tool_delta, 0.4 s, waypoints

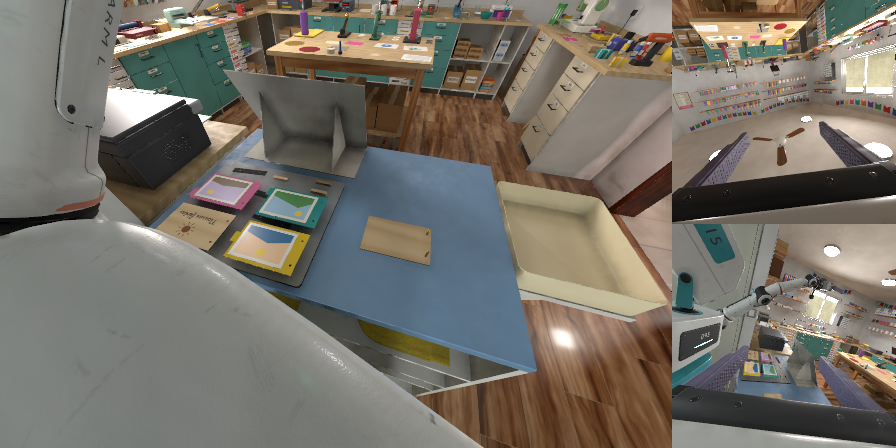R 386 21 92, -82 7 57, 55 -16 82, 128. L -51 -274 727, -4 -9 99, -100 -2 -4, 128. Base. Head 34 50. Camera 472, 0 76 65, 100 0 0

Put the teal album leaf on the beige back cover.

R500500500 L518521512470485529500 B500500500 E500500
